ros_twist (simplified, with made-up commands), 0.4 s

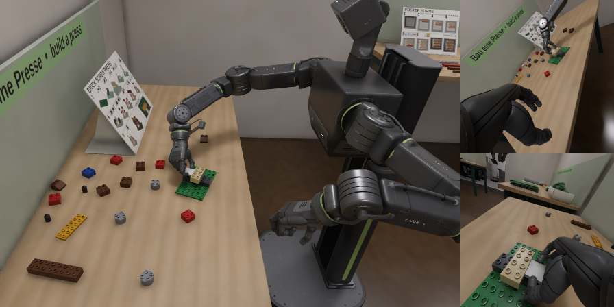R 541 16 41, -37 16 -92, 35 94 2, 17, tips 14 19 91, 14 58 92, 5 38 53, -9 36 47, -19 35 42. L 310 440 203, 0 0 -100, -82 57 0, 40, tips 12 -13 104, 20 -65 105, 6 -65 105, -9 -34 56, -18 -33 50. Base. Camera 520 915 737, -10 -82 -56, -99 7 8

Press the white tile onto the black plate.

right_twist: {linear: {x: 0.000, y: 0.001, z: 0.001}, angular: {x: 0.00, y: 0.00, z: 0.00}}
right_gripper: {position: 0.001}
right_thumb: {thumb_x: 0.000, thumb_y: 0.000, thumb_z: 0.000}
right_index: {index_x: 0.002, index_y: -0.002, index_z: 0.000}
right_middle: {middle_x: 0.000, middle_y: 0.000, middle_z: 0.000}
right_ring: {ring_x: 0.000, ring_y: 0.000, ring_z: 0.000}
right_little: {little_x: 0.000, little_y: 0.000, little_z: 0.000}
left_twist: {linear: {x: 0.000, y: 0.000, z: 0.000}, angular: {x: 0.00, y: 0.00, z: 0.00}}
left_gripper: {position: 0.040}
left_thumb: {thumb_x: 0.000, thumb_y: 0.000, thumb_z: 0.000}
left_index: {index_x: 0.000, index_y: 0.000, index_z: 0.000}
left_middle: {middle_x: 0.000, middle_y: 0.000, middle_z: 0.000}
left_ring: {ring_x: 0.000, ring_y: 0.000, ring_z: 0.000}
left_little: {little_x: 0.000, little_y: 0.000, little_z: 0.000}
cmd_vel: {linear: {x: 0.000, y: 0.000}, angular: {z: 0.000}}
